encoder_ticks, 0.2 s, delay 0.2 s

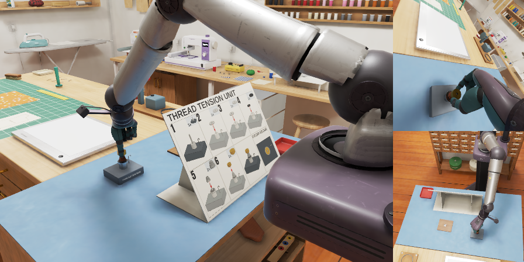R joints -13 67 -14 69 -38 23 79, 725 0 91, -1 0 -100, 80 -59 0, 11, tips 17 29 124, 16 65 125, 6 45 62, -10 42 56, -22 42 51. Torso joints 855. Base. Camera -49 540 546, 60 -70 -39, -76 -65 -1
1896,2815,1892,2831,1620,2308,2951,11,17,29,124,16,65,125,6,45,62,-10,42,56,-22,42,51,855,0,0,2048

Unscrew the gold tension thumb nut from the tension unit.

2243,2816,2314,2878,1425,2159,2380,0,16,45,119,18,49,120,6,45,62,-10,43,56,-22,41,51,855,0,0,2048
